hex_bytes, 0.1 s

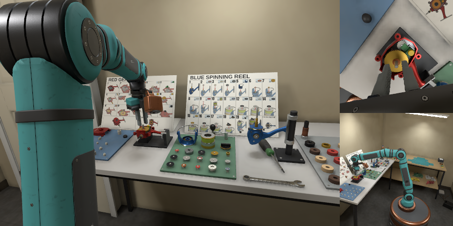R -149 337 862, 0 100 0, 78 0 63, 22. Base. Camera 430, -2 33 94, 100 7 0

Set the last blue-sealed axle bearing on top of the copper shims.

81F7C07E67FD80066FCBF800800800
